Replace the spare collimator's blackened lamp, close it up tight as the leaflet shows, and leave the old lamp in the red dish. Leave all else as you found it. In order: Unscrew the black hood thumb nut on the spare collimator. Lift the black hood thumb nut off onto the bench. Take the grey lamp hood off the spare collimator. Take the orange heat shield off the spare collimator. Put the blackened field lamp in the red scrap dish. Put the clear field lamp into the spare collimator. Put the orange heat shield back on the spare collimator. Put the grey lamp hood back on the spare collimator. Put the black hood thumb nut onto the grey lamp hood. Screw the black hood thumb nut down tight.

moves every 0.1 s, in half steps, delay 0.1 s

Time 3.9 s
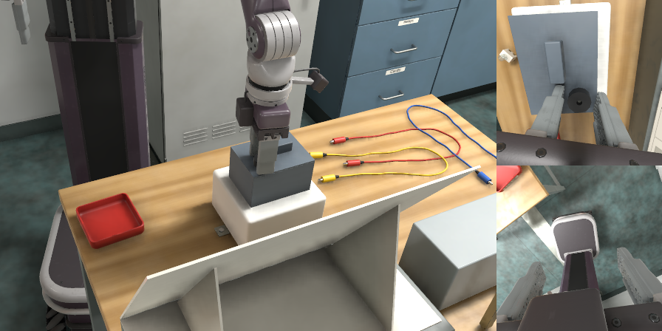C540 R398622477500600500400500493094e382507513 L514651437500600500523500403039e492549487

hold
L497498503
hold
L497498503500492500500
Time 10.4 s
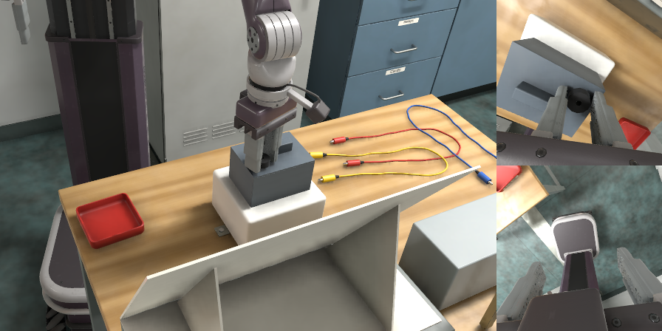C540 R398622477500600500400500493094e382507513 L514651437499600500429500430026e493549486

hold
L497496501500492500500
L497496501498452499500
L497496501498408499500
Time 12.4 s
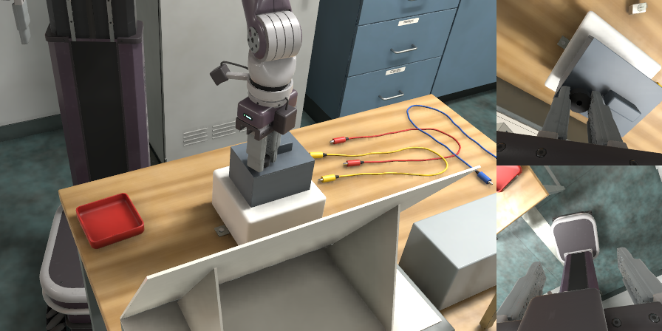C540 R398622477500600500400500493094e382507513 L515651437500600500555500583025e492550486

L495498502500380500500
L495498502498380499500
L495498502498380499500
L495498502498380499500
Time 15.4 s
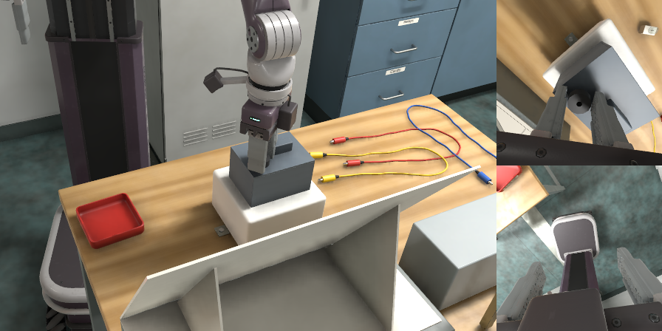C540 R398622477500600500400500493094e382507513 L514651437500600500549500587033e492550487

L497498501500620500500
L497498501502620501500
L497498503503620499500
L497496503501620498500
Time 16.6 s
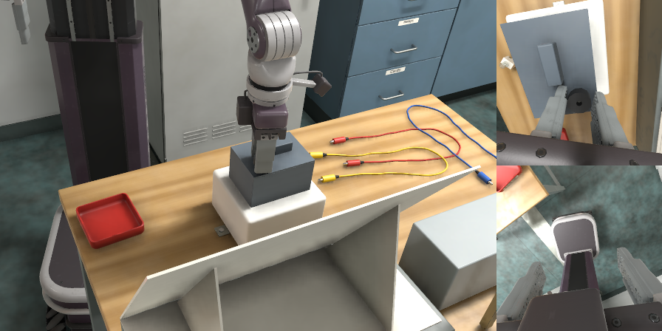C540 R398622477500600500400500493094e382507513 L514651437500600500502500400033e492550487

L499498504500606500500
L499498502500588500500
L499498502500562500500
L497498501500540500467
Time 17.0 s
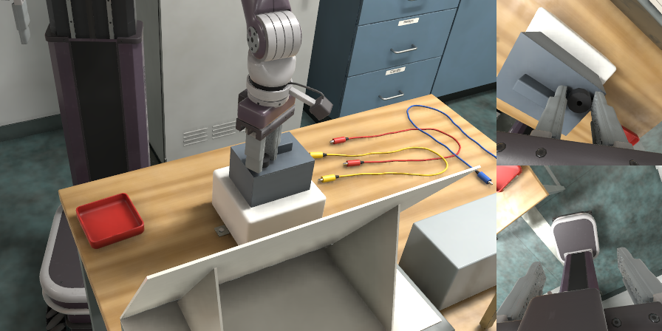C540 R398622477500600500400500493094e382507513 L514651437500600500436500423033e492550487

L497498501500520500500
hold
hold
L497496501498492499500
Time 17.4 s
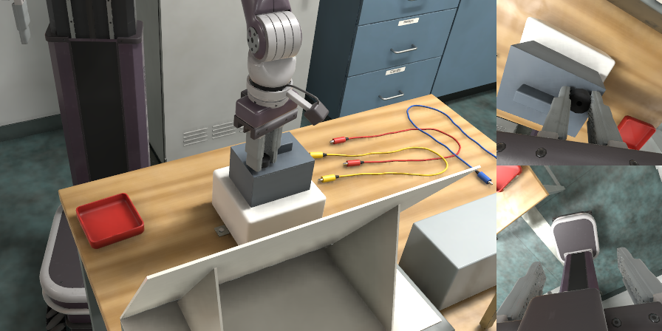C540 R398622477500600500400500493094e382507513 L514651437500600501427500432025e492550487

L497496501498452499500
L497496501498406499500
L497496501498384499500
L497496501498380499500
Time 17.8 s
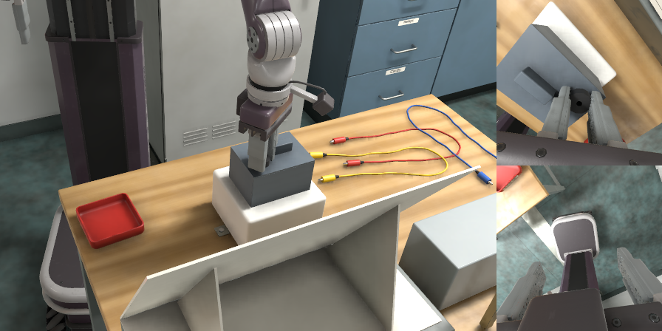C540 R398622477500600500400500493094e382507513 L514651437500600500463500407025e492550487

L497496501498380499500
L497496501498380499500
L497496501498380499500
L497498503498380499500
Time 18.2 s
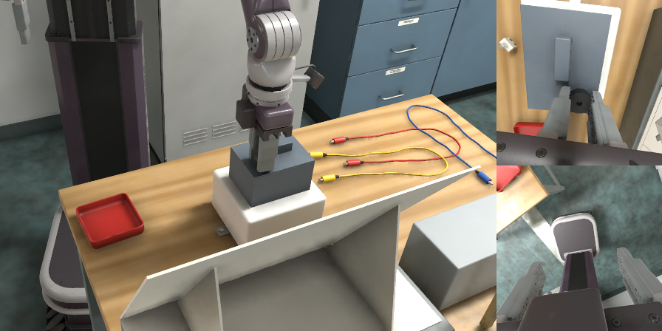C540 R398622477500600500400500493094e382507513 L514651437500600500547500412025e492550487

L497498503498380499500
L497498503498380499500
L497498503498380499500
L497498503498378499500
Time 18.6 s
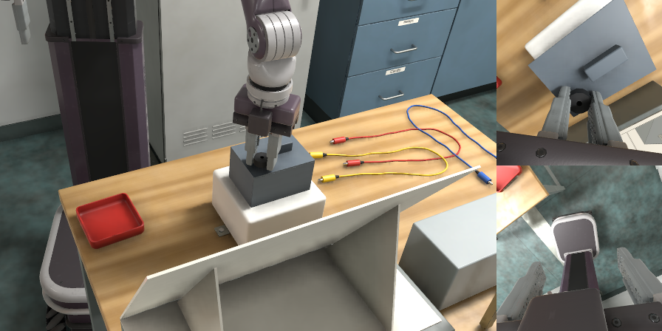C540 R398622477500600500400500493094e382507513 L514651437500600500598500479025e492550487

L497498503498380499500
L497498503498380499500
L497498503498380499500
L497498503498380499500
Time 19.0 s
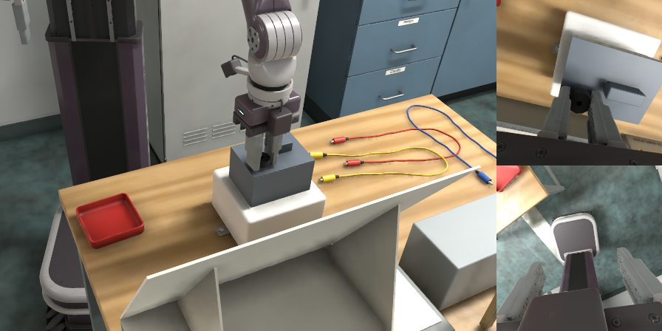C540 R398622477500600500400500493094e382507513 L514651437500600500579500561025e492550487

Re500502500 L497498503498380499500e502496494
L497498503500380500500
L497498503500380500500
L497498503498378499500
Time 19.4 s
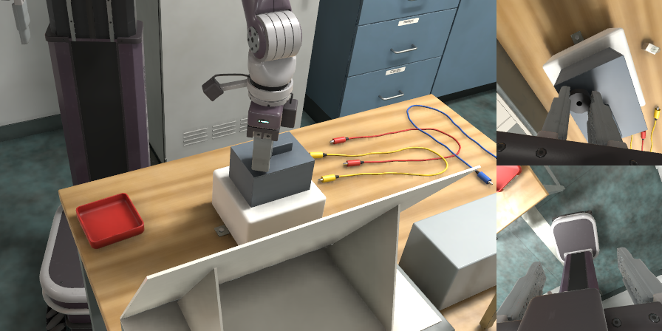C540 R398622477500600500400500493094e382507513 L514651437500600500504500600025e492549486

L497498503498378499500
L495498502500378500500
L495498502500380500500
L496498501498384499500
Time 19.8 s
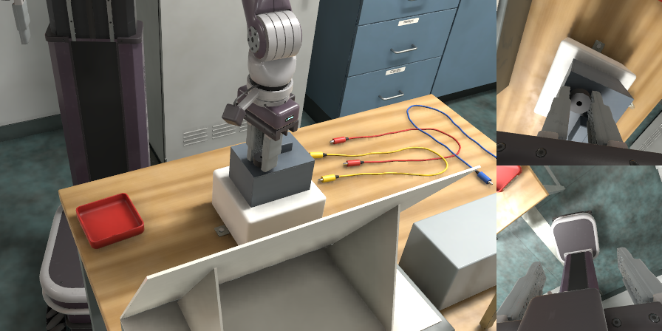C540 R398622477500600500400500493094e382507513 L514651437500600501426499567025e492549487

L497498501498396499500
L497498501498412499500
L497498501500434500500
L497498501500460500510
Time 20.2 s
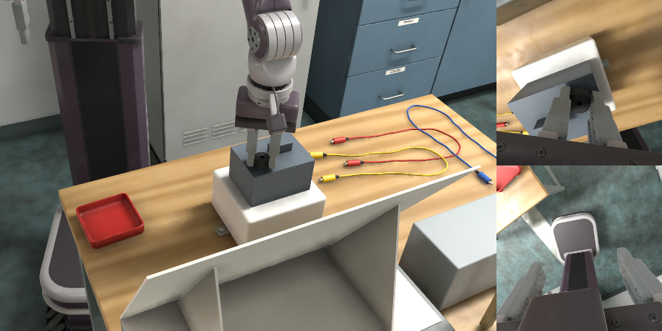C540 R398622477500600500400500493094e382507513 L514651437499600500400499503025e492550487

L497498501498480499508
hold
hold
hold
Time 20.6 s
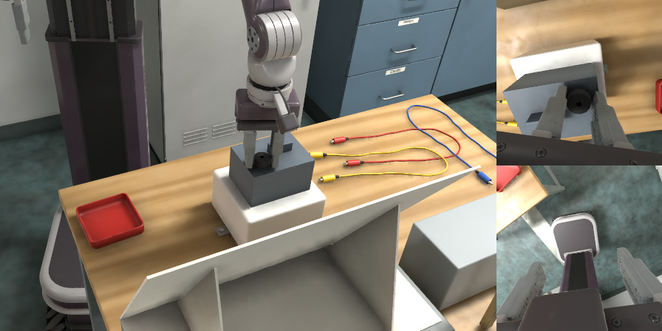C540 R398622477500600500400500493094e382507513 L514651437500600500401500490033e492549487

hold
L497498503501548498500
L497498501501596498500
L497498501500620500500
L499498502502622501500
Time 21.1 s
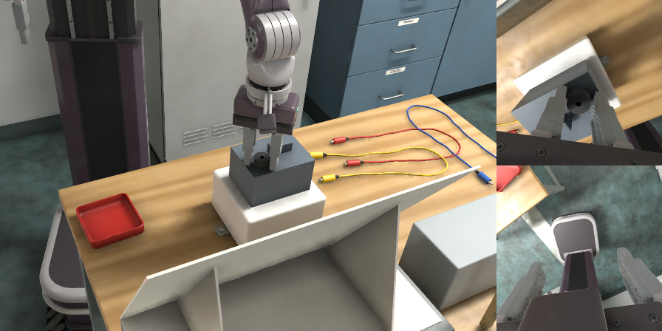C540 R398622477500600500400500493094e382507513 L514651437500600500406500533033e492549487

L499498504502620501500
L497496503500620500500
L497496503500620500500
L497498501500620500500
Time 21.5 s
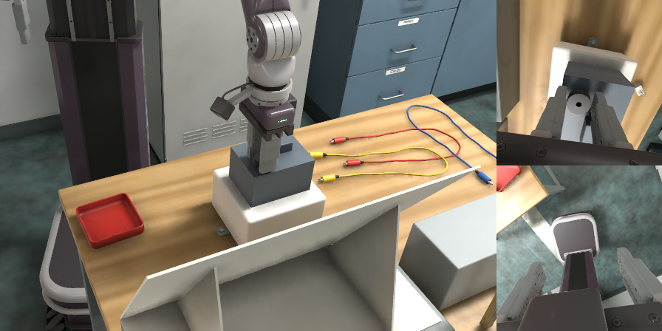C540 R398622477500600500400500493094e382507513 L514651437500600500465500594033e492550487

L499498502500618500500
L499498502500620500500
L499496502500622500500
L497498503501622498500
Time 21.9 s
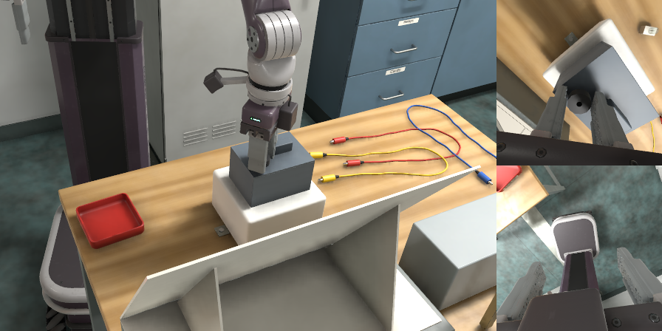C540 R398622477500600500400500493094e382507513 L514651437500600500549500587033e492550487

L497498503501620498500
L497498501500620500500
L497498501502620501500
L499498502501620498500
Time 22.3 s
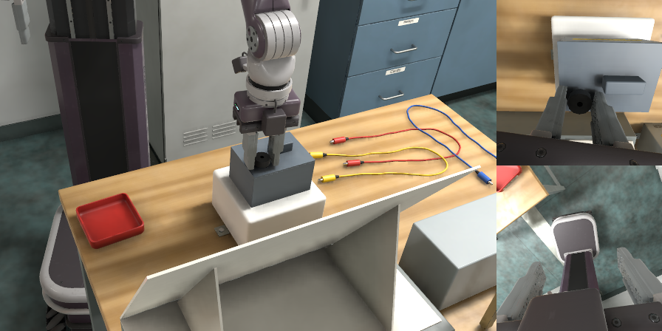C540 R398622477500600500400500493094e382507513 L514651437500600500598500519033e492549487

L499498502501620498500
L497496503500620500500
L497498503500620500500
L497498503500620500500
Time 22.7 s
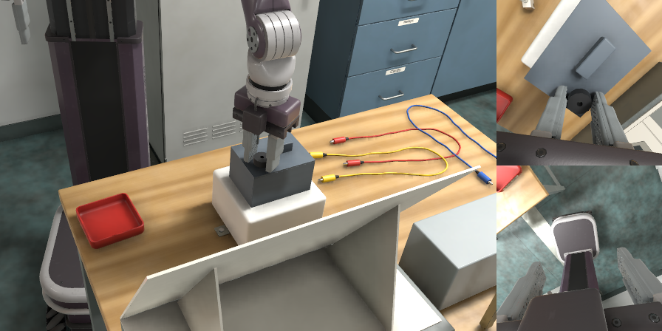C540 R398622477500600500400500493094e382507513 L514651437500600500578500437033e492550487

L499498502501620498500
L499496502501620498500
L497498501500620500500
L497498501500616500500
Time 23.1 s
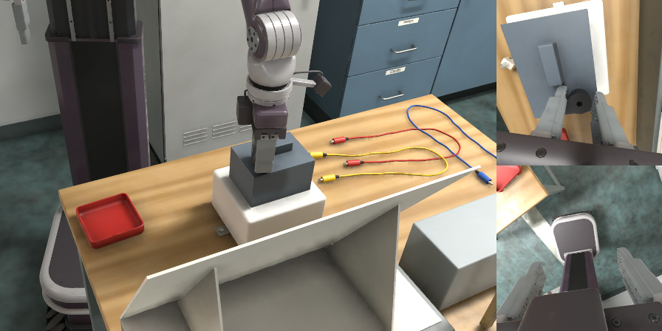C540 R398622477500600500400500493094e382507513 L514651437500600500502500400033e492550487

L497498503500604500500
L497496503500590500500
L499496502500564500500
L499496502500540500467
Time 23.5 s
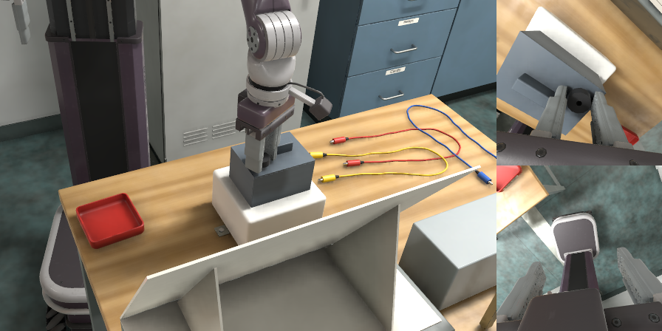C540 R398622477500600500400500493094e382507513 L514651437499600500436500423033e492550487

L499498502500518500500
hold
hold
L497498501498492499500
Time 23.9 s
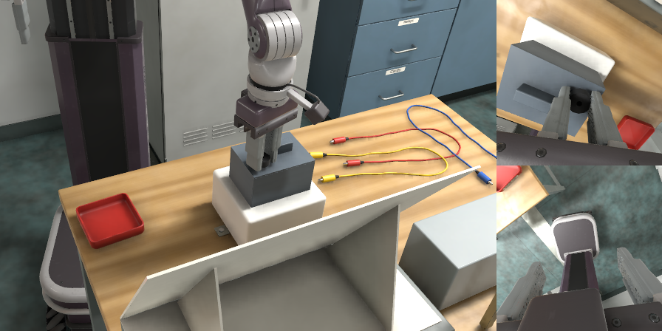C540 R398622477500600500400500493094e382507513 L514651437499600500427500432025e492550487

L497498501498452499500
L497498501500408500500
L497498501500384500500
L497498501498380499500
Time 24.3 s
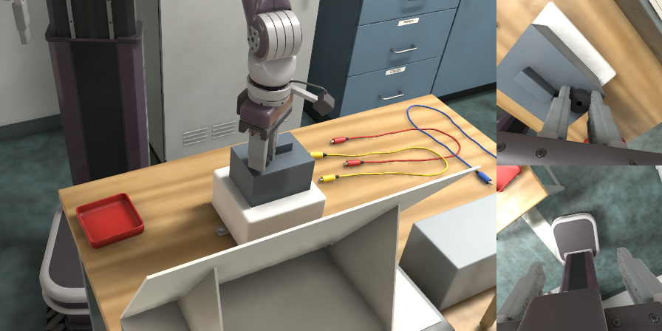C540 R398622477500600500400500493094e382507513 L514651437499600500463500407025e492550487

L497498501500380500500
L497498501500380500500
L497498501498378499500
L497498503500380500500
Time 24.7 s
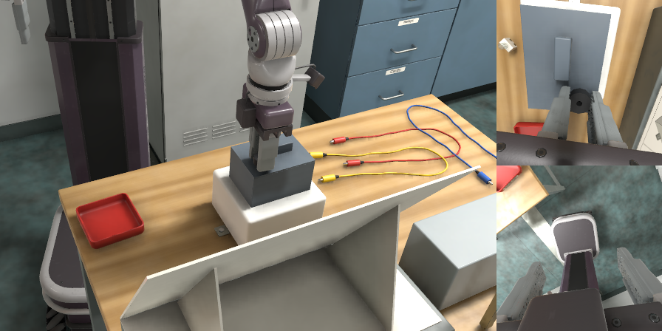C540 R398622477500600500400500493094e382507513 L514651437500600500547500412025e492550487

L497498503500380500500
L497498503498380499500
L497498503498380499500
L497500503498380499500
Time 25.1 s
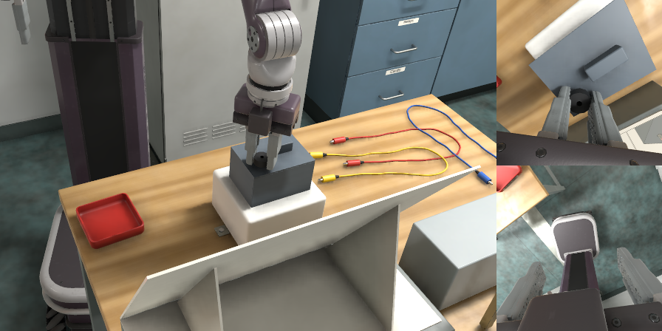C540 R398622477500600500400500493094e382507513 L514651437500600500598500479025e492550487

L497500503500378500500
L497500503500378500500
L497500503498380499500
L497500503498380499500
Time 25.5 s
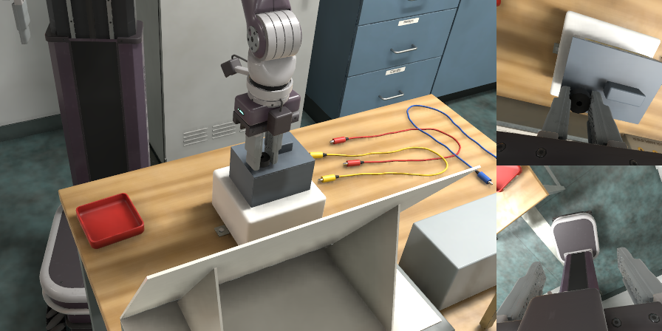C540 R398622477500600500400500493094e382507513 L514651437500600500579500561025e492550487

L497500503500380500500
L497500503500380500500
L497500503498380499500
L497500503498380499500
